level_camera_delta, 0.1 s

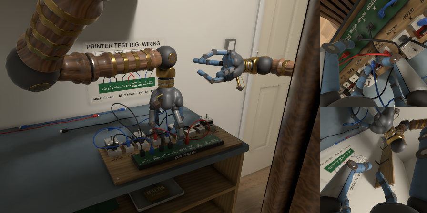R 178 197 953, -99 0 -15, 0 -100 0, 24, tips 0 -22 179, 146 0 157, 0 22 178, -146 0 158. L 32 415 776, 4 100 -7, -89 1 -46, 22, tips 0 21 178, 85 0 179, -1 -21 179, -85 0 179. Base. Camera 451, 0 37 93, 100 -1 0

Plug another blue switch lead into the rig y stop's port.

R500500500t500500499i500500500m500500501r501500500 L500501499500500500503t500500500i499500500m502496498r500500500 B500500500
